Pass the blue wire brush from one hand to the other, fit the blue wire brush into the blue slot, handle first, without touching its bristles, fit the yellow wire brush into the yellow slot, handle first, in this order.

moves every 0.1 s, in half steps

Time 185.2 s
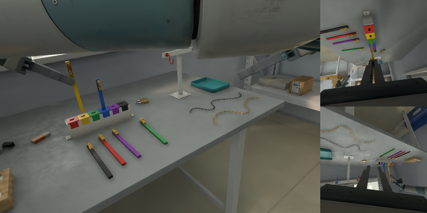C525 R554545398419550531454478414026e693498380 L420541404565562544444500583007e427492306

L500510497
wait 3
L502498499
hold
hold
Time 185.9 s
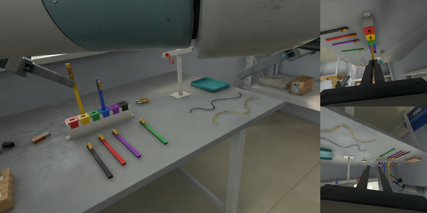C525 R554545398419550531454478414026e693498380 L420542404565562544444500583007e427492306

hold
L503500497
L503502497
L502506496
L502510496
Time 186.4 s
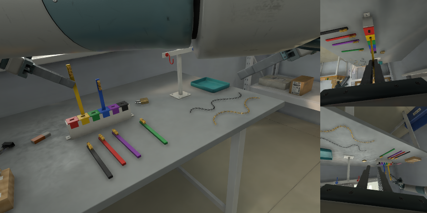C525 R554545398419550531454478414026e693498380 L420543404565562544444500583007e427492306

L502512496
L503512497
L503512497
L503512497
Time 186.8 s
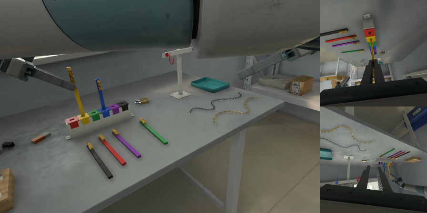C525 R554545398419550531454478414026e693498380 L420545404565562544444500583007e427492306

L502512499
L502512499
L502512499
L503512497
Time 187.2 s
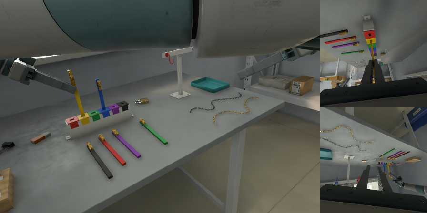C525 R554545398419550531454478414026e693498380 L420548404565562544444500583007e427492307

L503512497
L503512497
L503512497
L502512499
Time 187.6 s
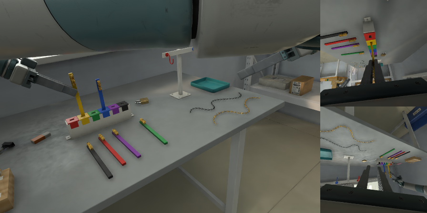C525 R554545398419550531454478414026e693498380 L420550404565562544444500583007e427493307

L502512499
L502512499
L503512497
L503512497
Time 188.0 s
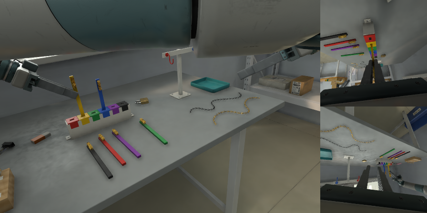C525 R554545398419550531454478414026e693498380 L420553404565562544444500583007e428493308

L503512497
L503512497
L503512497
L503512497
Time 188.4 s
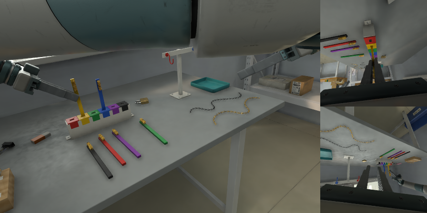C525 R554545398419550531454478414026e693498380 L420555404565562544444500583007e428493309

L503512497
L502512499
L502512499
L502510499
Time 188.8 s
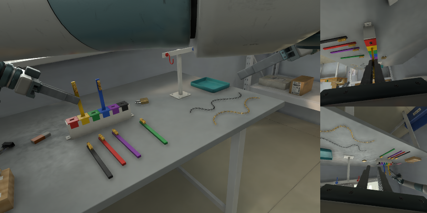C525 R554545398419550531454478414026e693498380 L420557404565562544444500583007e428493310

L502510499
L503512497
L502514496
L503512497
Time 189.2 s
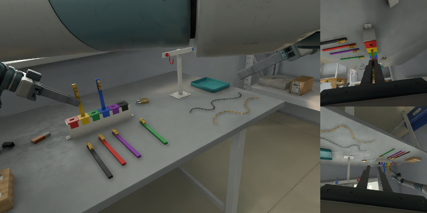C525 R554545398419550531454478414026e693498380 L420559404565562544444500583007e428494310

hold
L502498499500500500500
hold
hold
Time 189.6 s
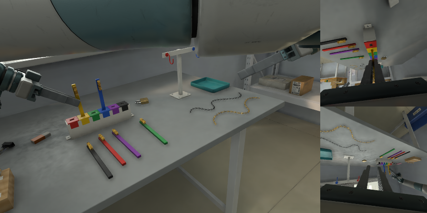C525 R554545398419550531454478414026e693498380 L420559404565561544444500583007e428494311

hold
hold
hold
L503498497498500501519
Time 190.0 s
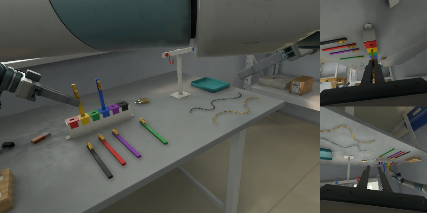C525 R554545398419550531454478414026e693498380 L420559404565561544444500583007e428494310

hold
hold
hold
hold
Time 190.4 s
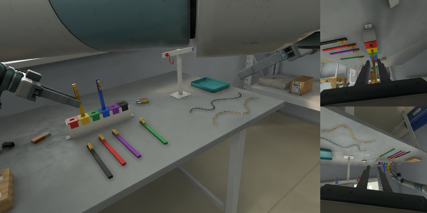C525 R554545398419550531454478414026e693498380 L420559404565562544444500583026e428494310

hold
hold
L502496499
L499494496
L491486489
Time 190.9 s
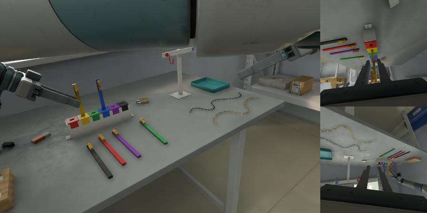C525 R554545398419550531454478414026e693498380 L420559404565562544444500583026e428494310

L480474483
L467458473
L456440467500500500534
L449422462
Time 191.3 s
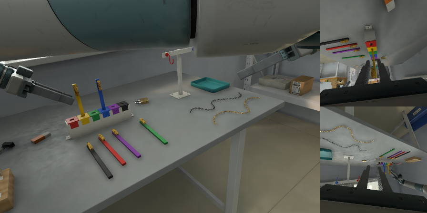C525 R554545398419550531454478414026e693498380 L415554401565562544444500583032e428493309

L449408462
L456404467
L465410472
L476428478
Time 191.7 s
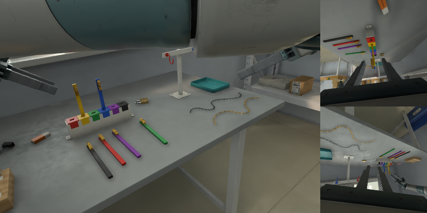C525 R554545398419550531454478414026e693498380 L408541396565562544444500583060e428492309

L485448486
L492470491
hold
hold
